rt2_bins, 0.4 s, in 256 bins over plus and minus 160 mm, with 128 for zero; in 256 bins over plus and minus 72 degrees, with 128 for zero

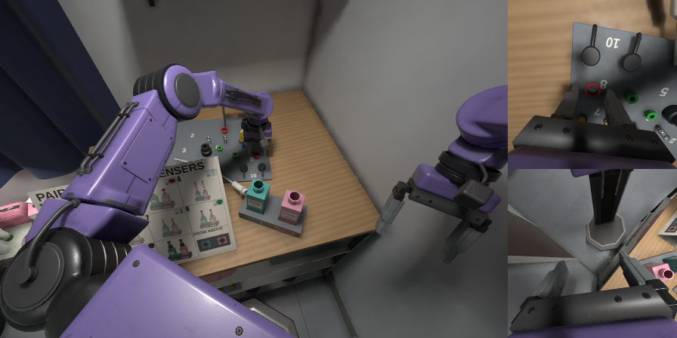R 362 -146 312, -48 0 -88, 0 100 0, 94. L 618 284 46, 0 0 -100, -51 86 0, 48. Base. Head 28 54. Camera 115 34 700, 52 27 -81, 46 -89 0

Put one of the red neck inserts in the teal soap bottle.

0 128 128 128 128 128 128 0 128 128 118 128 128 128 125 128 128 128 128 128
